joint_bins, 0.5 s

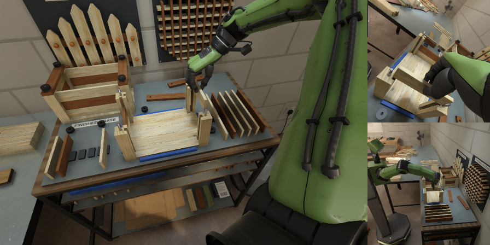R joints -36 130 80 59 80, 505 -384 1060, 2 2 -100, 38 92 3, 5, tips 14 36 124, 24 56 126, 6 57 125, -11 43 56. Torso joints 673. Base. Head -35 47. Camera 115 -46 1428, 56 -39 -73, -58 -82 0

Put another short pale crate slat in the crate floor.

125 126 131 123 125 0 128 128 128 128 128 128 128 128 128 128 128 128 128 128 128 128 128 128
